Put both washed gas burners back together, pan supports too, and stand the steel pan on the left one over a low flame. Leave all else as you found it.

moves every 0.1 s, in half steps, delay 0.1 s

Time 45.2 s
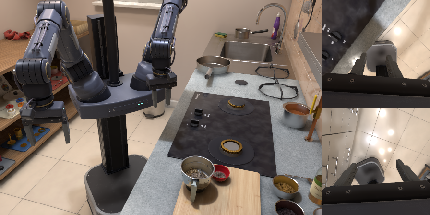C530 R415625412500600500401500486090e406545487 L502632487501600498406501466052e513536556

L570510578498496499500
L570510578498496499500
L568510576498496499500
L568510576498494499500
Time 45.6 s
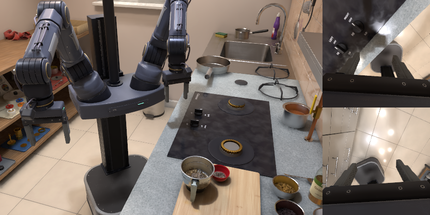C530 R415625412500600500401500486090e406545487 L517634503502600496407501464082e518533572

L568508576498494499500
L570508576498496499500
L570510576498496499500
L568510576497496497500
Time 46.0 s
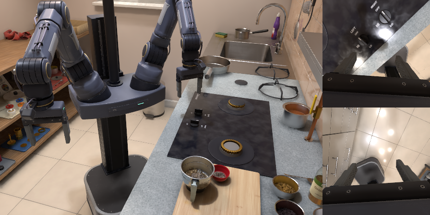C530 R415625412500600500401500486090e406545487 L533636520503600494408500460089e520532586

L570510578497496497500
L570510578498496499500
L570510578498496499500
L570510578497496497500
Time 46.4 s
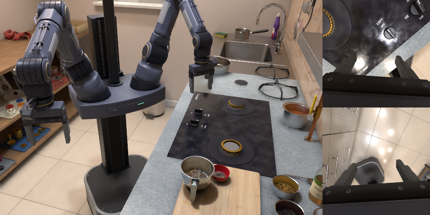C530 R415625412500600500401500486090e406545487 L546639534504600492409500458089e518532596

L568508576497494497500
L568508578
L568510576498496499500
L569510574498496499500
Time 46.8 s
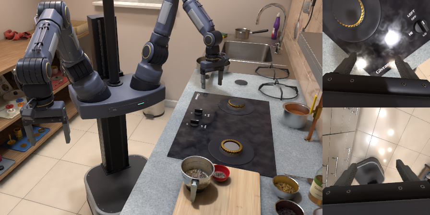C530 R415625412500600500401500486090e406545487 L564641553506599489411500455089e517532600

L569510574498496499500
L568510578497496497500
L568510578497494497500
L570510578
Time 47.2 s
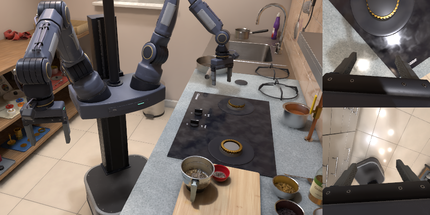C530 R415625412500600500401500486090e406545487 L579644569507599487412500452089e521533597

L570510576498496499500
L567508574497496497500
L566508577497496497500
L566510577498496499500
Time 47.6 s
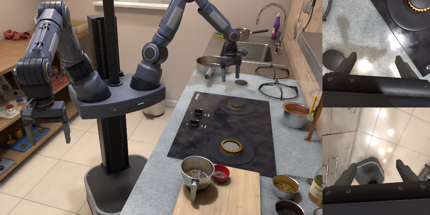C530 R416625412500600500401500486090e406545487 L595646585509598485414500449089e531537592

L567510574498496499500
L562508569497496497500
L554508561497496497500
L543506549
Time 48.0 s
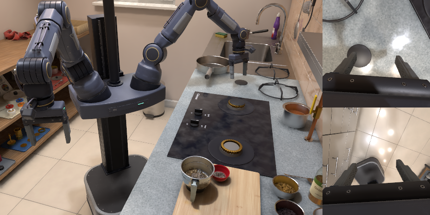C530 R416625412500600500401500486090e406545487 L610648601510598483416499446089e543545593

L529504534500498498500
L514500517
hold
L498498500
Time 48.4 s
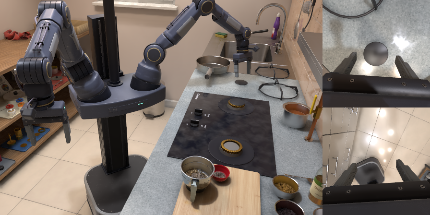C530 R416625412500600500401500486090e406545487 L617650609511598482416500445089e549550594

hold
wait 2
L496498499
L495496497
L496496499
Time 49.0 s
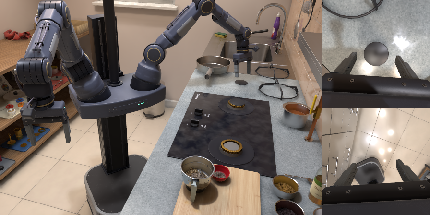C530 R416625412500600500401500486090e406545487 L617650609512598482417500445089e549550594

hold
hold
L497520503
L497538503
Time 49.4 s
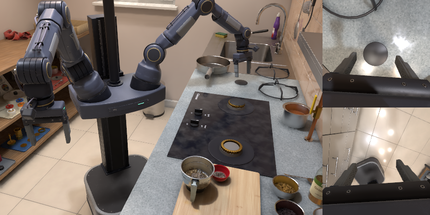C530 R416625412500600500401500486090e406545487 L617649608512598483417500445089e549550594

L498540500
L498534500
L497530503
L499522502
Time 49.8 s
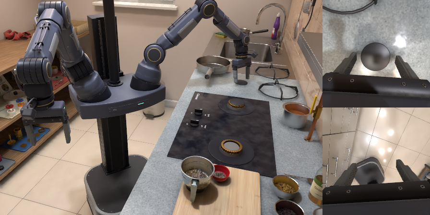C530 R416625412500600500401500486090e406545487 L617659609511598482417500445089e552553595

L498514500
hold
hold
L498498500500500500469
hold
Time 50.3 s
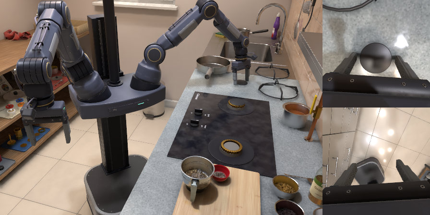C530 R416625412500600500401500486090e406545487 L617661609511598483417500445089e553555595

hold
hold
hold
hold
hold
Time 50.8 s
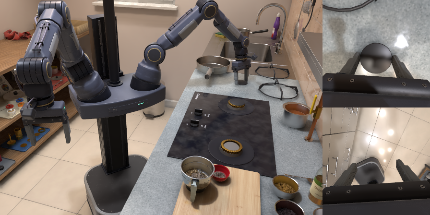C530 R416625412500600500401500486090e406545487 L617661609511598483417500445072e554555595

hold
L496476501
L495452497
L489442474
L483444448
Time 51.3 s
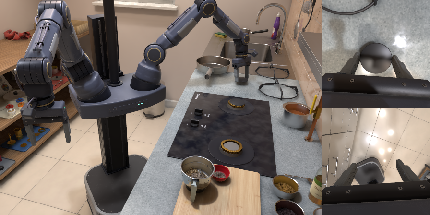C530 R416625412500600500401500486090e406545487 L616655608512598483417500445072e551552595

L476446428
L472454418
L470466411
L469478407
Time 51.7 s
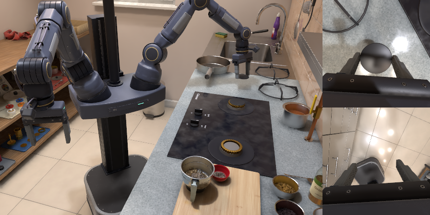C530 R416625412500600500401500486090e406545487 L611645591512598483417500445072e542544591

L468486403
L468492403
L468494403
L469494405
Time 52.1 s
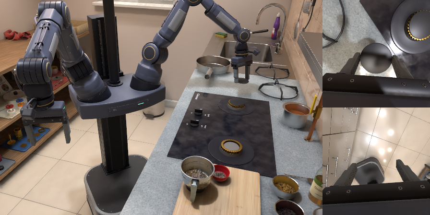C530 R416625412500600500401500486090e406545487 L605642570512598483417500445072e535539587

L468494401e488494468
L468494401
L469494405
L468494403
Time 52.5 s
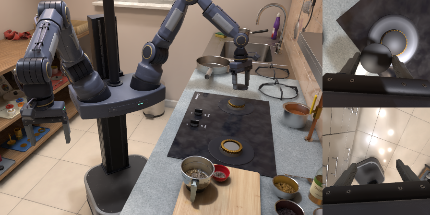C530 R416625412500600500401500486090e406545487 L598642548511598483417500445072e532537581

L468494403
L468494403
L469494405
L469494407
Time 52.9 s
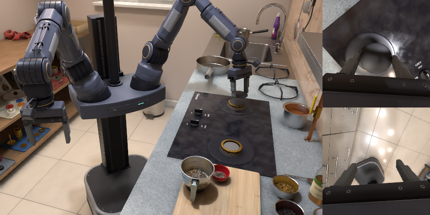C530 R415625412500600500401500486090e406545487 L591641526511598483417500445072e531538573

L471494406
L469496405
L468496403
L468494401
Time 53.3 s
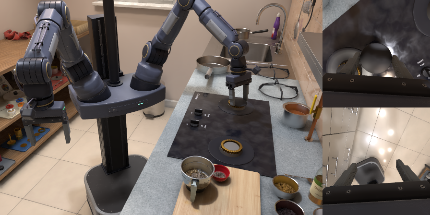C530 R415625412500600500401500486090e406545487 L584640505511598483417500445072e529540562

L468494403
L469494405
L469496405
L469498405
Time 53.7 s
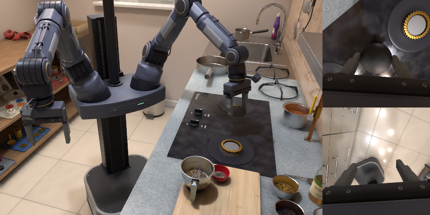C530 R415625412500600500401500486090e406545487 L577639483511598483417500445072e526545549

L471504406
L470510404498500500500
L473516414
L475518424
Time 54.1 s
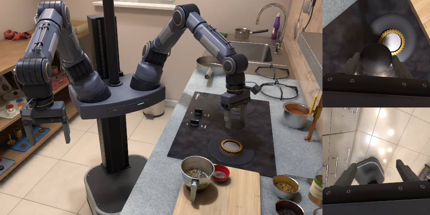C530 R415625412500600500401500486090e406544487 L571641462511598483417500445072e524554535

L480516445
L487510462
L494504483
L499500496
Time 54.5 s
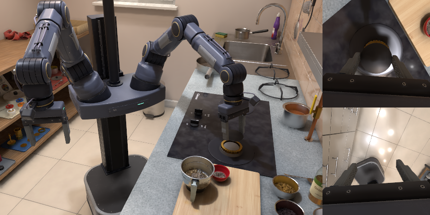C530 R415625412500600500401500486090e406544487 L567645450511598483417500445072e522563526

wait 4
L501498504
hold
hold
hold
L501516504
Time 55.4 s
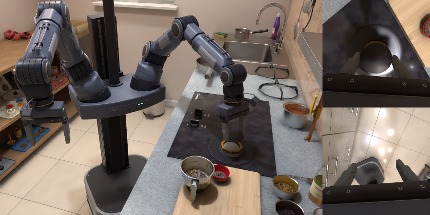C530 R415625412500600500401500486090e406544487 L567645450511598482417500445072e522563525

L501534504
L499536504e496518484
L499524502e495514487
L499520502e500512492
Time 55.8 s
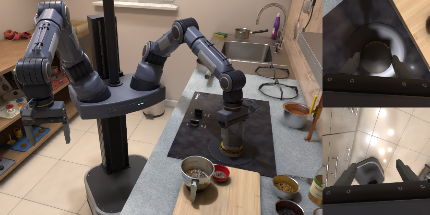C530 R415625412500600500401500486090e406545487 L567651450511598482417500445072e522565524

L501518504500500500514e504512493
L500510502e503510495
L499502502e501506498
L499498502e501504498
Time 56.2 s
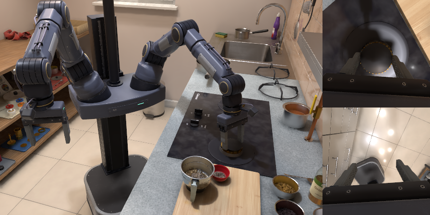C530 R415625412500600500401500486090e406544487 L567655450511598483417500445078e522567523

Le501504498
hold
hold
hold
L501474504
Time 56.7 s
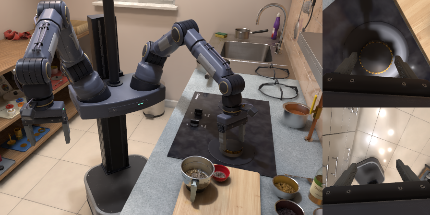C530 R415625412500600500401500486090e406544487 L567655450511598483417500445086e522567523

L505454511500498500460
L522456538500494500460
L539472569502488500460
L552480588500486500500
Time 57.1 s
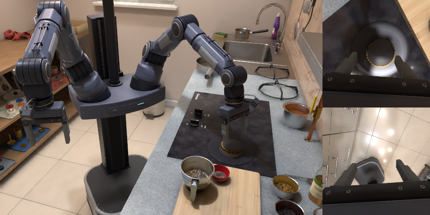C530 R415625412500600500401500486090e406544487 L570647456512598483419500442086e523563526

L555486592500486500460
L556490593502484500463
L556494593502484501500
L556494595500484502500
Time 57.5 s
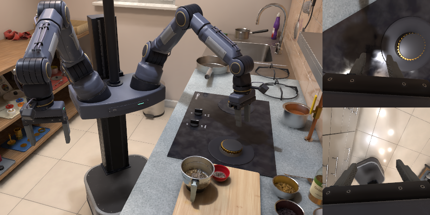C530 R415625412500600500401500486090e406544487 L582644475514598485426500433046e527554536

L558496595500484500500
L556496595500484500500
L556494595500484500500
L556494595500484502500
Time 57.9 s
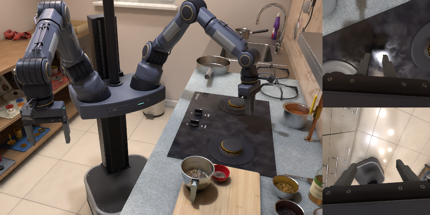C530 R415625412500600500401500486090e406545487 L595644495515598487434500425028e532550546

L556496593502484501500
L558494595502484500500
L556494595500484500500
L554494594500484500500
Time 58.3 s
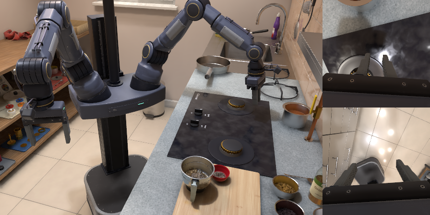C530 R415625412500600500401500486090e406545487 L608643516516598489444500417028e537549555

L556494593500484500500
L555494592500484500500
L554496594502486500500
L553496592502486500500
